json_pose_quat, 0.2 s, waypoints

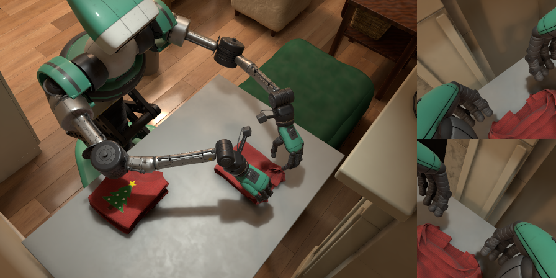R 730 -28 866, -3 21 -98, 99 13 0, 39, tips 15 20 124, 21 73 125, 4 74 125, -13 74 121, -27 76 109. L 742 100 866, -5 -22 -97, -97 24 0, 40, tips 14 -19 124, 21 -74 126, 4 -74 126, -13 -74 121, -28 -76 109. Base. Camera 899 -602 1952, -30 47 -83, 80 60 5
{"right": {"position": [0.730, -0.028, 0.866], "rotation": [0.082, -0.658, -0.746, -0.071], "gripper": 0.039, "thumb": [0.015, 0.020, 0.124], "index": [0.021, 0.073, 0.125], "middle": [0.004, 0.074, 0.125], "ring": [-0.013, 0.074, 0.121], "little": [-0.027, 0.076, 0.109]}, "left": {"position": [0.742, 0.100, 0.866], "rotation": [0.087, 0.614, -0.781, 0.071], "gripper": 0.040, "thumb": [0.014, -0.019, 0.124], "index": [0.021, -0.074, 0.126], "middle": [0.004, -0.074, 0.126], "ring": [-0.013, -0.074, 0.121], "little": [-0.028, -0.076, 0.109]}, "base": [0.000, 0.000, 0.000]}

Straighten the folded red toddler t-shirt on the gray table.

{"right": {"position": [0.743, -0.029, 0.852], "rotation": [0.080, -0.658, -0.746, -0.072], "thumb": [0.015, 0.019, 0.124], "middle": [0.004, 0.073, 0.125]}, "left": {"position": [0.755, 0.100, 0.852], "rotation": [0.086, 0.615, -0.781, 0.072], "gripper": 0.039, "thumb": [0.015, -0.020, 0.125], "index": [0.021, -0.074, 0.125], "middle": [0.003, -0.074, 0.125], "little": [-0.027, -0.076, 0.109]}}
